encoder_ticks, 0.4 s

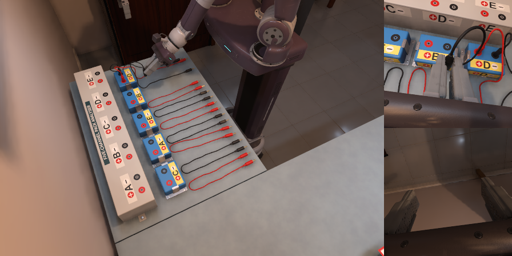R joints 43 52 -1 92 0 37 -43, 399 -504 126, 0 0 -100, 0 100 0, 94. L joints -48 2 85 68 -110 40 -31, 447 -45 140, 80 1 -61, 0 -100 -1, 11. Torso joints 790. Base. Camera 613 705 870, -24 -49 -84, -90 44 0
2536,2636,2038,3094,2047,2471,1560,94,1498,2071,3013,2822,797,2499,1698,11,790,0,0,2048

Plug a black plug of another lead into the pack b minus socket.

2536,2635,2038,3095,2048,2471,1560,94,1494,2092,3022,2812,757,2525,1741,0,790,0,0,2048
